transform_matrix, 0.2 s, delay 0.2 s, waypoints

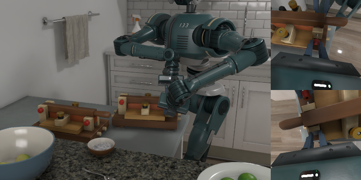R 301 189 76, 17 19 -97, 74 -68 0, 19. L 381 279 76, -35 -64 -69, -72 65 -24, 19. Base. Camera 1114 1145 543, -52 -79 -31, -83 55 -1
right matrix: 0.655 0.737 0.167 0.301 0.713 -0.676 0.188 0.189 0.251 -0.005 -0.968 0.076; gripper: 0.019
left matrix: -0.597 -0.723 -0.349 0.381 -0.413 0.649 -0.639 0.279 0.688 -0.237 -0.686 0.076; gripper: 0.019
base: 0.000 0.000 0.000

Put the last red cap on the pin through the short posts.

right matrix: 0.645 0.743 0.177 0.301 0.717 -0.669 0.196 0.191 0.264 0.000 -0.964 0.077; gripper: 0.000
left matrix: -0.599 -0.726 -0.337 0.377 -0.420 0.644 -0.640 0.274 0.682 -0.242 -0.690 0.077; gripper: 0.001
